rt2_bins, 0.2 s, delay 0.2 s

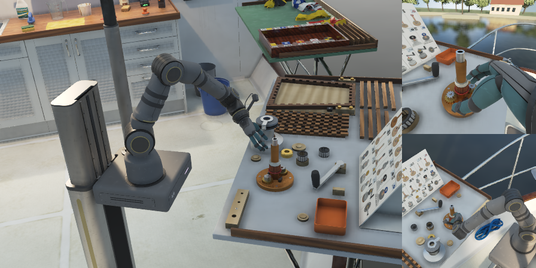R 467 181 130, 67 9 -74, 12 -99 0, 56, tips 13 5 105, 18 74 105, 3 73 105. Base. Camera 727 -1302 1003, -28 83 -48, 96 28 -8

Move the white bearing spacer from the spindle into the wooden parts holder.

0 142 123 113 128 128 128 93 128 128 128 128 128 128 128 127 128 128 128 128
